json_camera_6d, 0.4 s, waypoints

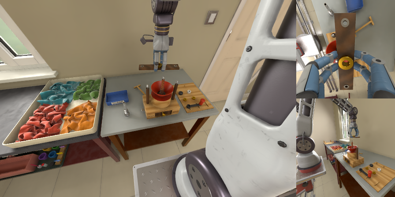R 56 -170 530, 0 68 73, -2 -73 68, 36, tips 18 -25 146, 18 27 146, -18 26 146, -18 -25 146. Camera 583, 0 -68 -73
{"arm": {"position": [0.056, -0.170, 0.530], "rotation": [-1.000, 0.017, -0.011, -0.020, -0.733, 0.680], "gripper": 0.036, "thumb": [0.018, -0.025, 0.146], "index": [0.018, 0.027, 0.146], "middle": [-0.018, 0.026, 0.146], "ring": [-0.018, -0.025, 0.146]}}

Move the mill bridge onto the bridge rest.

{"arm": {"position": [-0.021, -0.200, 0.633], "rotation": [-0.936, -0.253, 0.244, 0.351, -0.688, 0.635], "gripper": 0.021, "thumb": [0.018, -0.001, 0.137], "index": [0.018, -0.007, 0.132], "middle": [-0.018, -0.008, 0.132], "ring": [-0.018, 0.006, 0.133]}}
